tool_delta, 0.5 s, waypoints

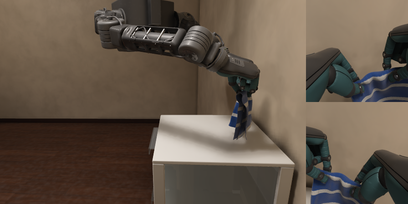R 272 158 593, 31 90 29, 92 -22 -32, 0, tips 17 38 124, 17 53 124, 6 46 62, -10 43 55. L 300 158 664, 6 91 -41, -92 21 34, 0, tips 17 -40 125, 16 -55 126, 6 -45 62, -10 -43 56. Base. Camera 1209, -1 28 96, 100 4 0

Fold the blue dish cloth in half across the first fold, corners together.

R496484510501500500500t500512496i502490496m500499501r500499501 L496515510t500483494i503518493m500500501r500501500 B500500500
